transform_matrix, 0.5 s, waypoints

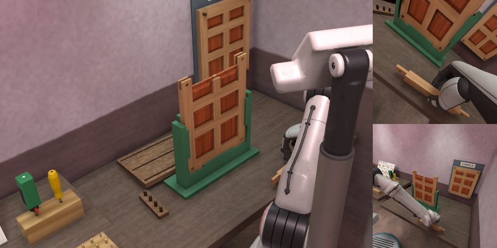R 263 -583 43, 0 1 -100, 99 -16 -1, 18, tips 22 48 178, 31 87 177, 6 86 175, -14 57 94, -31 55 85. Base. Camera -205 745 1133, 49 -67 -55, -83 -56 -5
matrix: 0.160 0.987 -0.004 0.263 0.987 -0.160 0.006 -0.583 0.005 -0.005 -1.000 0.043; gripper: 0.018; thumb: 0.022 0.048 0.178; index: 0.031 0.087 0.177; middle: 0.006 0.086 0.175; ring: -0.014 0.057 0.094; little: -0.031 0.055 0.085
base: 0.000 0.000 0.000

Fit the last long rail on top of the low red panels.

matrix: 0.147 0.989 -0.034 0.313 0.989 -0.146 0.031 -0.545 0.026 -0.038 -0.999 0.231; gripper: 0.004; thumb: 0.025 0.077 0.168; index: 0.030 0.074 0.172; middle: 0.006 0.076 0.170; little: -0.030 0.055 0.085
